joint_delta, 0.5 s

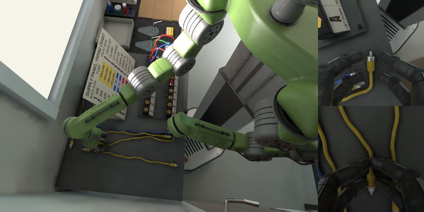R joints -7 24 47 17 44 -115 -6, 589 -103 819, -12 10 -99, 62 79 0, 0, tips 18 -6 146, 18 7 146, -18 13 147, -18 -12 147. L joints -41 -61 77 85 60 -131 38, 223 8 840, -17 -13 -98, -60 80 0, 20, tips 18 18 146, 18 -18 147, -18 -18 147, -18 18 147. Torso joints 706. Base. Camera 449 188 1776, -20 -33 -92, -89 45 3

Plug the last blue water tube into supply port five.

R500501498500500501499500t500503499i500497499m500494498r500506498 L500520463482492555489501t500500500i500499500m500499500r500500500 B500500500
